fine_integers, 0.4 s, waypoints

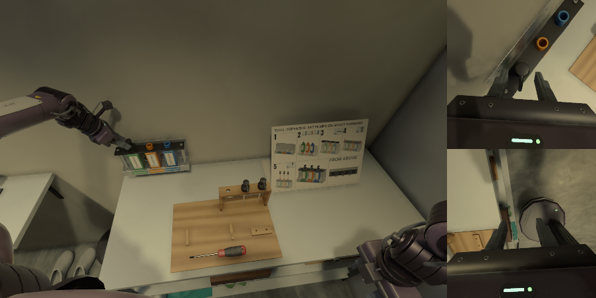R 326 -277 231, 2 -4 -100, -92 -38 0, 50. L 562 550 244, 39 -26 -88, -55 -83 0, 46. Base. Head 16 47. Camera 133 23 809, 65 19 -73, 28 -96 0
32586,-27676,23069,25907,-17351,630,5018,56159,54965,24435,27931,-8384,6954,4619,0,0,0,2798,8197

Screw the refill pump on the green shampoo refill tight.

32476,-27655,23108,25911,-17356,634,5018,54457,53943,27158,30613,645,7571,4619,-3,3,0,2798,8197
